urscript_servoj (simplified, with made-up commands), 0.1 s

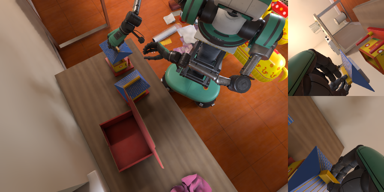R joints 30 117 -16 117 75 -66 48, 462 -499 229, -13 -27 -95, 91 -42 0, 7, tips 15 34 125, 22 56 126, 4 56 125, -12 51 122, -27 51 109. L joints 78 2 -73 94 77 -30 -105, 426 -324 227, 58 -80 -16, 81 56 17, 21, tips 15 -29 124, 21 -65 126, 4 -65 125, -13 -65 122, -28 -67 109. Torso joints 155. Base. Camera 945 -63 1135, -30 -16 -94, -47 88 0
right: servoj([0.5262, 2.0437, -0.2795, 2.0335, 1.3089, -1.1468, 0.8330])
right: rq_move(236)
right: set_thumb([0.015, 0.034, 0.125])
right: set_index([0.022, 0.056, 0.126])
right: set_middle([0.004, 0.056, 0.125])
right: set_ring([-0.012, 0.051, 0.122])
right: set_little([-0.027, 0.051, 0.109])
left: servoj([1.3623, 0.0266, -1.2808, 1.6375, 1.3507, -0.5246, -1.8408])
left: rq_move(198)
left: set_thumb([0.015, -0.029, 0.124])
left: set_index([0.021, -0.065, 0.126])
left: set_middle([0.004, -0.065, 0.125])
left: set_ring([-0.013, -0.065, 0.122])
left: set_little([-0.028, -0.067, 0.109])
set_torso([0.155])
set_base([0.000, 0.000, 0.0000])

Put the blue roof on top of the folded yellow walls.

right: servoj([0.5178, 2.0406, -0.2716, 2.0278, 1.3093, -1.1490, 0.8303])
right: rq_move(255)
right: set_thumb([0.017, 0.051, 0.120])
right: set_index([0.021, 0.044, 0.121])
right: set_middle([0.004, 0.052, 0.123])
right: set_ring([-0.012, 0.050, 0.121])
left: servoj([1.3627, 0.0247, -1.2798, 1.6320, 1.3582, -0.5248, -1.8483])
left: rq_move(200)
left: set_thumb([0.015, -0.028, 0.124])
left: set_ring([-0.013, -0.064, 0.122])
set_base([-0.002, 0.000, -0.0003])
